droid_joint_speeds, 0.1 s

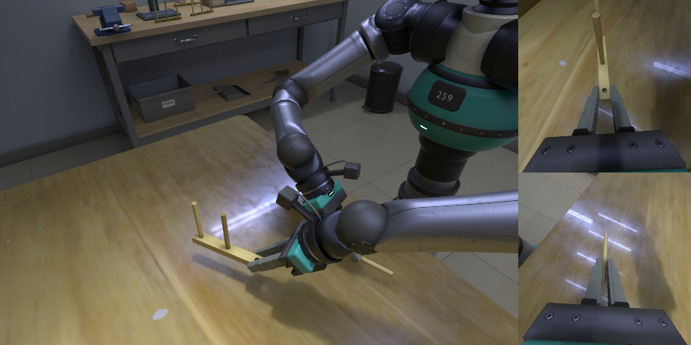R joints 50 31 -66 101 -92 66 -56, 343 66 49, -17 66 -73, 94 34 8, 8. L joints 90 33 -115 89 -80 21 -12, 520 -5 78, 35 -61 -71, -87 -50 0, 19. Torso joints 170. Camera 695 302 551, -41 -68 -61, -84 54 -3

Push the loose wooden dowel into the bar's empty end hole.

[-0.09, 0.60, 0.17, 0.70, -0.37, -0.44, -1.19, 0.93, 0.01, 0.00, -0.01, 0.00, -0.01, 0.00, 0.02, 1.00, 0.000]
